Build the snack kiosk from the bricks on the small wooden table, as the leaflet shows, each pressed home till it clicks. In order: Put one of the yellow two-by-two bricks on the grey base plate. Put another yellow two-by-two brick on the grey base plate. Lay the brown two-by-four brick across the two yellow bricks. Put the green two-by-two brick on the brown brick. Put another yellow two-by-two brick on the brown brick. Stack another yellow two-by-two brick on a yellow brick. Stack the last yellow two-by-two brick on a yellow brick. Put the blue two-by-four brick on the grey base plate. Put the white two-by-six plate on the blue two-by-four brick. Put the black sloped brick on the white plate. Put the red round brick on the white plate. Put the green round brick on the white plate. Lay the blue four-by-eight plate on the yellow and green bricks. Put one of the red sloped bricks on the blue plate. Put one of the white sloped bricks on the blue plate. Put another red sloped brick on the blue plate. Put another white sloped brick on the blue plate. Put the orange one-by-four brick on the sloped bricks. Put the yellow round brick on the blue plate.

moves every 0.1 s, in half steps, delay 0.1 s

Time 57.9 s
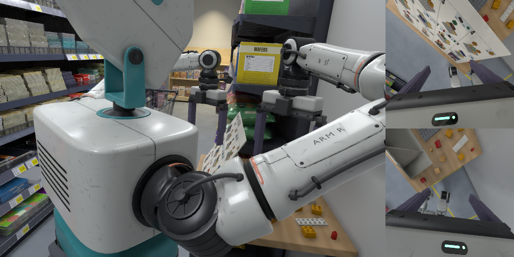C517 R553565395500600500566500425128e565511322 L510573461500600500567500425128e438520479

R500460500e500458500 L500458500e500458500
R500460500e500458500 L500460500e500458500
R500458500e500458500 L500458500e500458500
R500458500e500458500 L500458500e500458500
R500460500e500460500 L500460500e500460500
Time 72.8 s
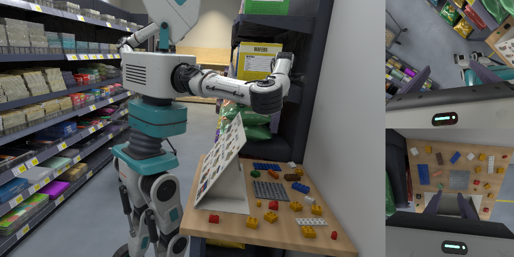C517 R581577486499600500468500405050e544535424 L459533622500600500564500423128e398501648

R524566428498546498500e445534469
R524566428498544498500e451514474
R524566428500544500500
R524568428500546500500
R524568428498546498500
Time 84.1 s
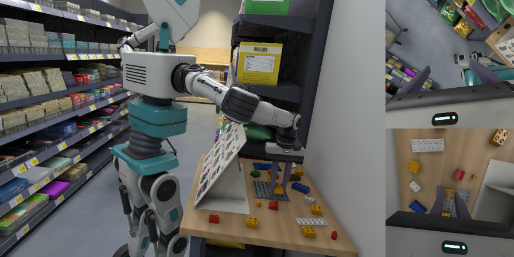C517 R583625462500600500401500514031e529535415 L459533622500600500564500423128e398501648

R500510500
R500504500
hold
hold
R500500500
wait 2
R500504502
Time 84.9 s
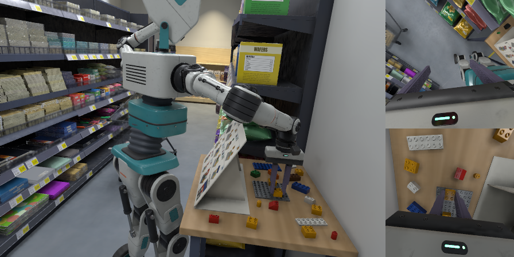C517 R583627462500600500401500514031e529534415 L459533622500600500564500423128e398501648

R500508502
R500512500
R500514500
R500512500
hold
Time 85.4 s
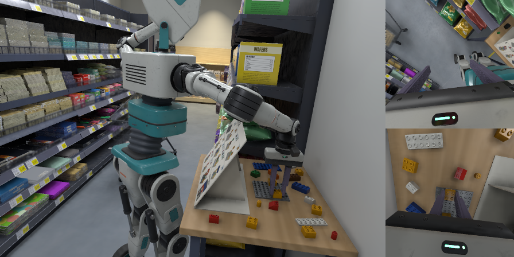C517 R583629462500600500401500514031e530534416 L459533622500600500564500423128e398501648

hold
hold
R500510500
R500514500
R500516500
hold
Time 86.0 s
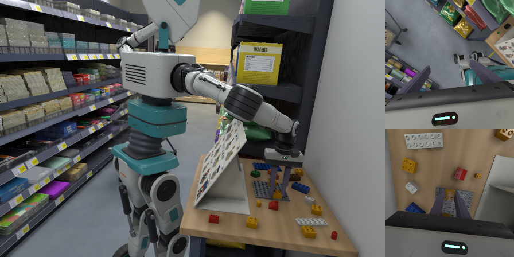C517 R583629462500600500401500514031e531534416 L459533622500600500564500423128e398501648

hold
R500508500
R500502500500502500510
R500500500500502500509
R500500500500500500500
hold
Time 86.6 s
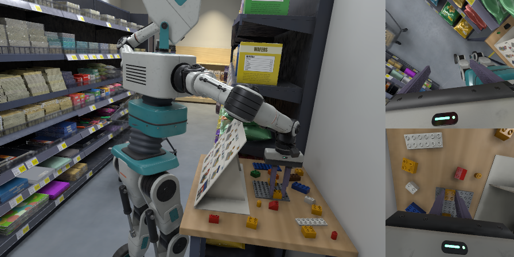C517 R583629462500600500401500514040e530534416 L459533622500600500564500423128e398501648

R500496500500500500509
R500476500
R500458500500498500500e485506494
R505458509500488500500e492508497
R514466518500476500500
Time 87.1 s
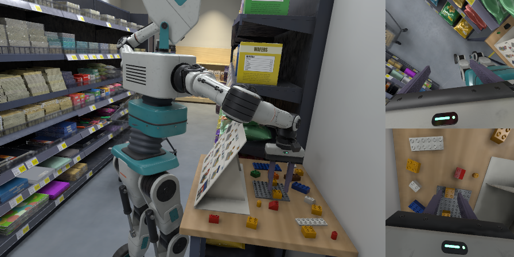C517 R583622463500600500401500510049e528535415 L459533622500600500564500423128e398501648

R525478531500460500500
R534488540500444500500
R539492547498436500500
R539494549500436500500
R539496549500434500500
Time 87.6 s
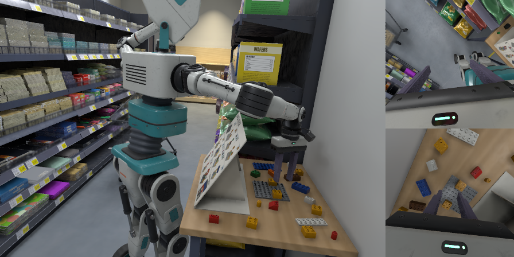C517 R592618474500600500408500460049e541531422 L459533622500600500564500423128e398501648

R539498547500434500500
R539498549500434500500
R539498549500434500500
R539500549500434500500
R539502549502434500500
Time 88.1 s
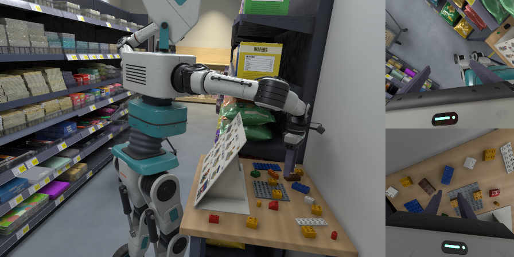C517 R603617487499600500450499414049e556528433 L459533622500600500564500423128e398501648

R541502547502434498500e541488547
R539504547500434498500e538486551 Le498496498
R535512544500438498500
R532520538500446500500
R521528527500464500500
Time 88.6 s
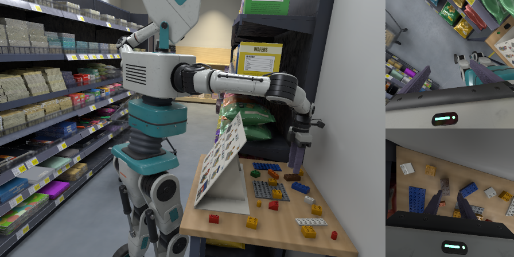C517 R613621500499600500510500400049e566526447 L459533622500600500564500423128e398500648

R512530516500480498500
R505520505
hold
R500500500
hold
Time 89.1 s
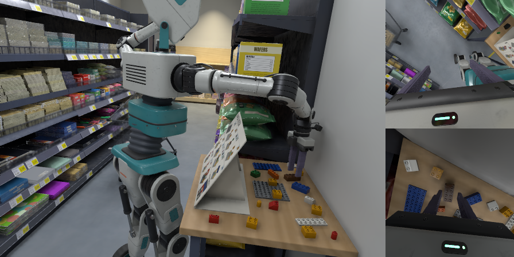C517 R614624502500600500515500401049e568527450 L459533622500600500564500423128e398500648

hold
R498504502500498500500
R496510504
R496516504
R498520502
R500522500
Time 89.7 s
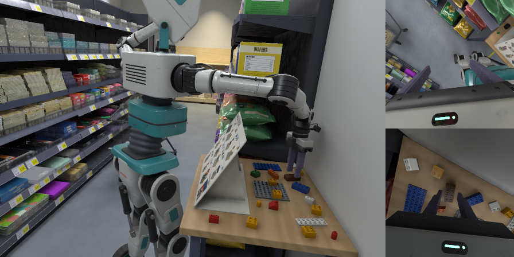C517 R614627502500600500516500401049e569528451 L459533622500600500564500423128e398500648

R500520500500500500460
R500512500500500500460
R500504500500500500460
hold
R500500500500500500463
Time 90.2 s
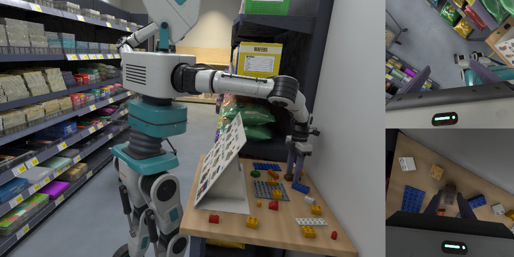C517 R614630502500600500516500401031e569529452 L459533622500600500564500423128e398500648

hold
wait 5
R498480498500502500500
R496462496500506500500
R487460488500524500500
R476466477500544500500
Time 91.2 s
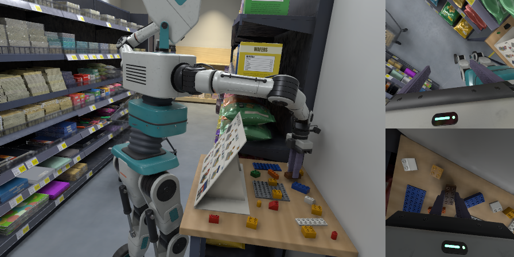C517 R613625502500600500512500401031e567527448 L459533622500600500564500423128e398500648

R467470470500558500500
R464472466500566502500
R462474463500570502500
R462478463500572500500
R460482463500572500500
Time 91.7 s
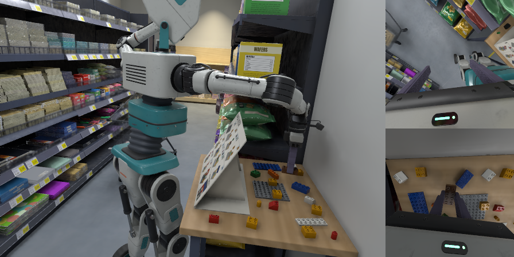C517 R604617493500600500454500411031e557528435 L459533622500600500564500423128e398500648

R462484463500572502500
R462488463500574502500
R462492463500574500500e454514464
R460496463500572500500e452516464
R460500463500572502500e452518466
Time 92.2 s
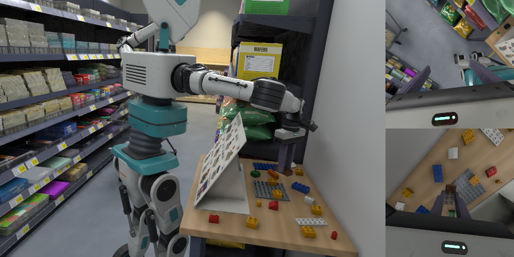C517 R593614482501600500408501461031e545531424 L459533622500600500564500423128e398500648

R464510466500568502500
R467522470500560500500
R478532477500542500500
R489534489500522500500
R496524496
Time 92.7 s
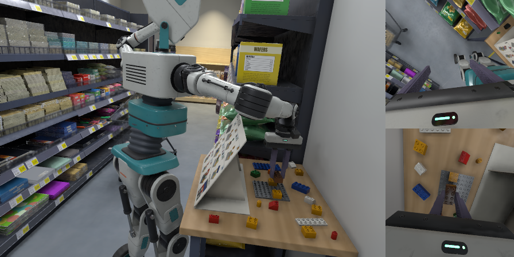C517 R585620474500600500401500514031e537533419 L459533622500600500564500423128e398500648

R500510500
R500502500
R500502500
hold
hold
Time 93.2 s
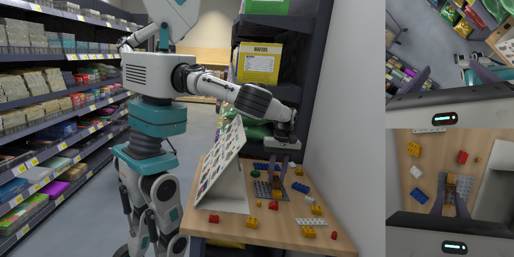C517 R584621474500600500401500514031e538533419 L459533622500600500564500423128e398500648

hold
R500506502506502501500
R500510504510502499500
R500512502508500499500
R500510500
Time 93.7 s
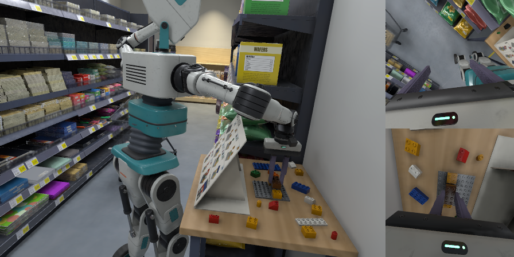C517 R585623475501600505401500515031e536533418 L459533622500600500564500423128e398500648

R498508498
R498504496
R500504498494500499500
R500506500490500501500
R500510500492500501500
